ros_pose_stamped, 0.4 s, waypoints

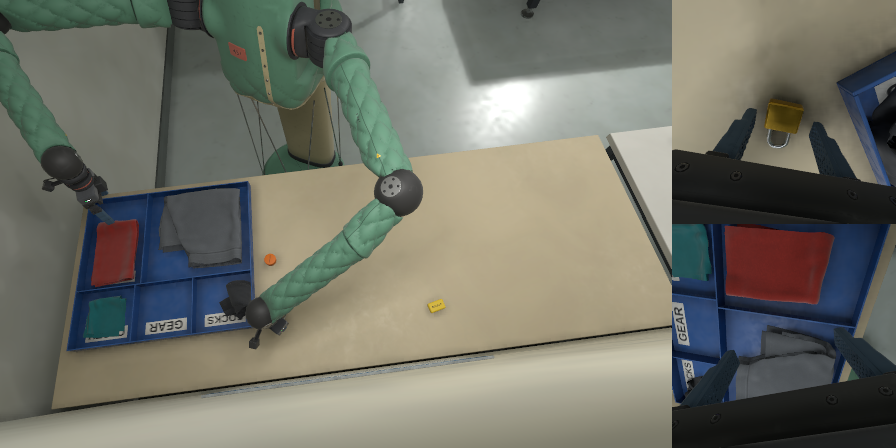R 742 -266 247, 15 2 -99, -67 -73 -11, 110. L 868 331 28, 0 0 -100, -26 -96 0, 62. Base. Camera 917 597 1237, -34 -15 -93, -35 94 -2
right_pose: {position: {x: 0.7422, y: -0.2663, z: 0.2468}, orientation: {x: -0.929, y: 0.363, z: -0.065, w: 0.036}}
right_gripper: {position: 0.1100}
left_pose: {position: {x: 0.8683, y: 0.3312, z: 0.0280}, orientation: {x: 0.991, y: -0.133, z: -0.001, w: 0.000}}
left_gripper: {position: 0.0622}
base: {forward: 0.0000, left: 0.0000, turn_left: 0.000}

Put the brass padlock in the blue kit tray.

right_pose: {position: {x: 0.7425, y: -0.2671, z: 0.2464}, orientation: {x: -0.927, y: 0.368, z: -0.066, w: 0.037}}
left_pose: {position: {x: 0.8684, y: 0.3327, z: 0.0157}, orientation: {x: 0.990, y: -0.138, z: 0.000, w: 0.000}}
base: {forward: 0.0003, left: -0.0004, turn_left: -0.001}
